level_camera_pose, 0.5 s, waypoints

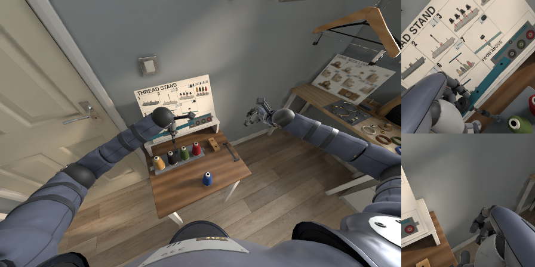R 232 496 499, -52 82 23, 41 0 91, 19, tips 17 23 106, 17 71 107, 7 43 74, -10 40 65, -21 40 59. L -137 513 437, -1 100 0, 20 0 -98, 26, tips 15 -21 125, 14 -81 126, 6 -44 74, -10 -40 64, -22 -40 58. Base. Camera 766, 0 77 63, 100 0 0
R558624375448582523541500591019t500500500i500500500m500500500r500500500l500500500 L466628359499600500520500402026t500500500i500500500m500500500r500500500l500500500 B500500500

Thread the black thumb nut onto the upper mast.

R558624375448582524541500591020t500500501i500500501 L458628357500600501520501402021i502511499r500500501l501501502
